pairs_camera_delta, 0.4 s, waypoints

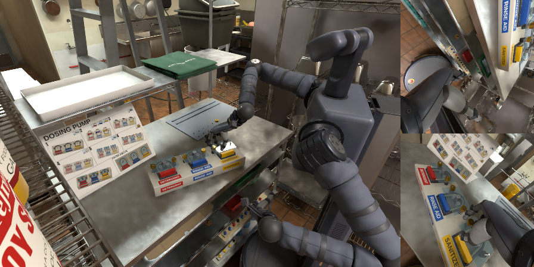R 80 63 1080, -4 89 45, -90 -23 36, 43, tips 15 25 124, 24 68 125, 4 96 125, -12 53 122, -21 39 59. L 254 253 910, 52 -44 73, 45 -59 -67, 96, tips 15 12 123, 21 -106 124, 4 -106 125, -13 -107 122, -28 -104 102. Base. Camera 771, -1 -83 -56

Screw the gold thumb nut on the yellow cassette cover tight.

R: position x=+5 y=-3 z=+3 rotation rx=-0.7 ry=-8.9 rz=-5.6 thumb thumb_x=+1 thumb_y=+0 thumb_z=+0 index index_x=+0 index_y=+1 index_z=+1 middle middle_x=+0 middle_y=+0 middle_z=+0 ring ring_x=+0 ring_y=+0 ring_z=+0 little little_x=+1 little_y=+0 little_z=-1 | L: position x=+0 y=+0 z=+0
